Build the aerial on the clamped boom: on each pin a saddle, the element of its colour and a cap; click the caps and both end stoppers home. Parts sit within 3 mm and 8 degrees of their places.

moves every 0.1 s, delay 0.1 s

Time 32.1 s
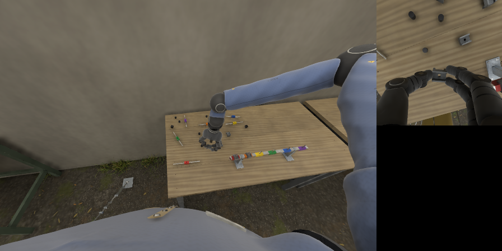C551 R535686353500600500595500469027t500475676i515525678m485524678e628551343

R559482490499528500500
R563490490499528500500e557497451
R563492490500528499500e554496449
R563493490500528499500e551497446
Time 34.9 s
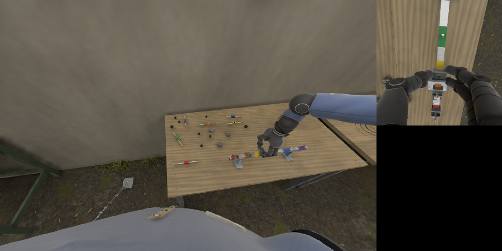C551 R611680343500600500517500401027t500475676i515525678m485524678e684548277

R499502499
R498503499
R499504499
R499504500
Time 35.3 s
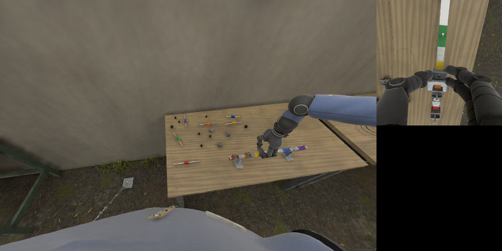C551 R611682342500600500517500401027t500475676i515525678m485524678e684549277

R499504500
R499504499
R499504499
R498504499
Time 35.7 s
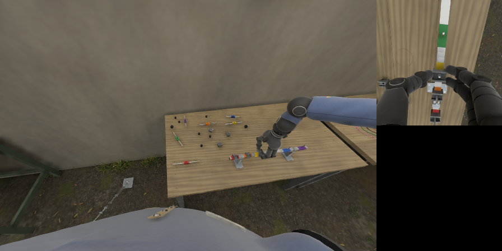C551 R611684342500600500517500402027t500475676i515525678m485524678e684550278

R498505499
R499505499
R499504499
R499504499
